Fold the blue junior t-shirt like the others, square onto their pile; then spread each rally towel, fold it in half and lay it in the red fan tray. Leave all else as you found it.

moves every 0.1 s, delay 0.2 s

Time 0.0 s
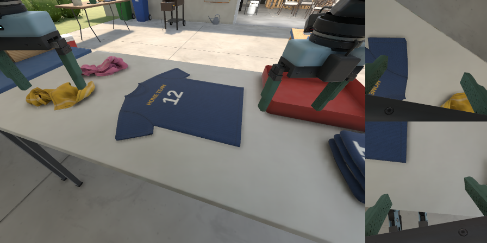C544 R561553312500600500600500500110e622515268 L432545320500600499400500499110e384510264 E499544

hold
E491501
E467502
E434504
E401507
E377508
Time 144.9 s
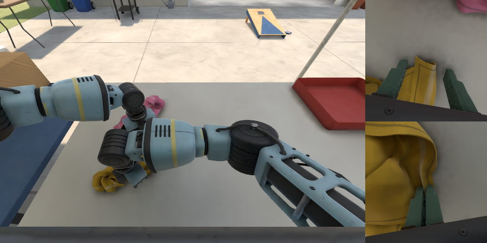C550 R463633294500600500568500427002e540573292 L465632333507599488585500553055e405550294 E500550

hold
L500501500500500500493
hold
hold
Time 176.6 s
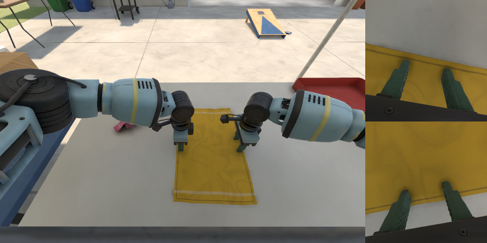C550 R560633327500600500502500600048e618559280 L500633328500600500502500600049e434548302 E500550

hold
R500504500
hold
R500503500 L500503500
hold
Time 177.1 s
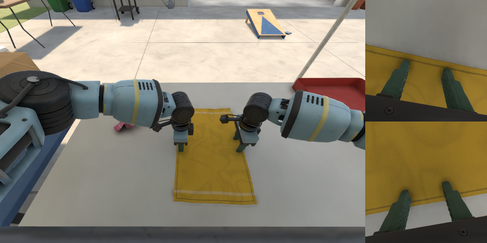C550 R560634328500600500502500600048e618560280 L501634328500600500502500600049e435549302 E500550

hold
R500503500500500500490 L500503500500500500490
R500503500500500500490 L500502500500500500490
L500502500500500500490
hold
R501502499500500500490 L500503501500500500490
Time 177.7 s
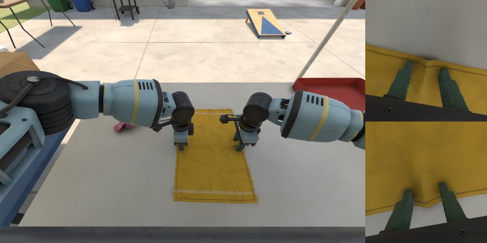C550 R560634327501600500502500600038e618560281 L501634328500600500502500600038e435549302 E500550

R501502499500500500490 L500503501500500500490
R500503500
hold
R500503500500500500490 L499502500501500500490
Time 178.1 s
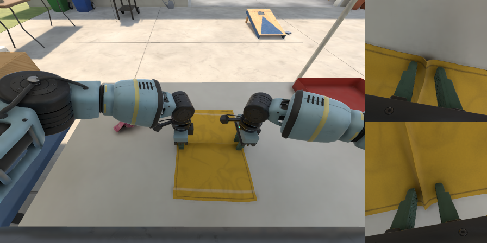C550 R560634327501600500502500600028e618560280 L501634328500600500502500600028e435549302 E500550

R500503500500500500490 L500503500500500500490
L500503500500500500500
hold
R500503500500500501491 L499502500500500500491
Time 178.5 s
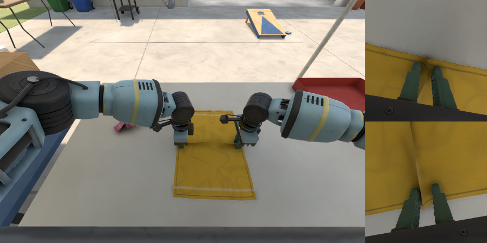C550 R560634327501600500502500600018e618560281 L501634328500600500502500600018e435549302 E500550

hold
R501503500500500500500 L500503500
hold
R501503500500500500495 L500503500500500500495
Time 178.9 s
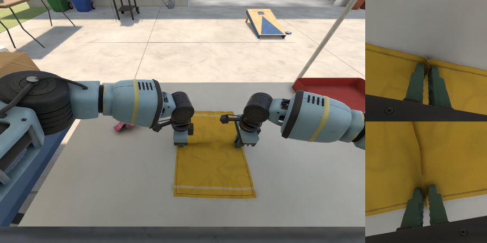C550 R560634327500600500502500600010e618560280 L501634328500600500502500600009e435549302 E500550

R501503500500500500495
hold
hold
hold
L500502501
hold
L500503500
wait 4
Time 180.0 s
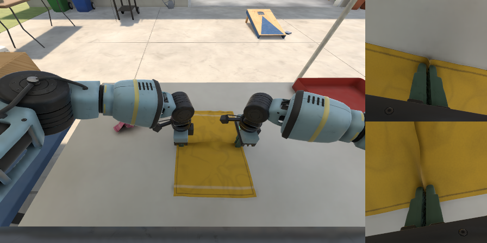C550 R560634327500600501502499600003e618560280 L501634328500600500502500600003e435549302 E500550

hold
hold
hold
hold
L500502500
hold
L500503500
hold
hold
hold
hold
hold
hold
hold
hold
hold
hold
hold
hold
L500502500
hold
L500503500
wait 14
L500502500
hold
L500503500
hold
hold
hold
R500500500 L500500500
R501497500 L500497500
R501491500 L499491500
R500485500 L499485500
R499480499499499500500 L500480500
R500476500 L500476499
